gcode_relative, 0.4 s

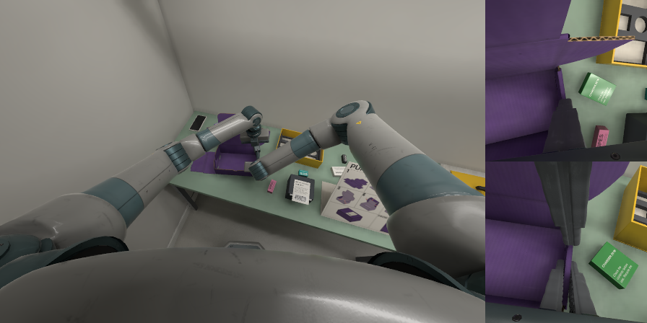R 594 -54 40, 58 -2 -82, -3 -100 1, 9. L 628 -53 99, -1 -18 -98, -3 -98 18, 0. Base. Head 3 57. Camera 126 3 807, 54 3 -84, 5 -100 0

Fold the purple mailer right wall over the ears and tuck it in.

T1 G91 G1 X-0.7 Y0.2 Z0.6 A0.0 B0.0 C0.0 S8.5
T2 G91 G1 X-0.5 Y3.6 Z-28.0 A0.0 B0.0 C0.0 S0.9
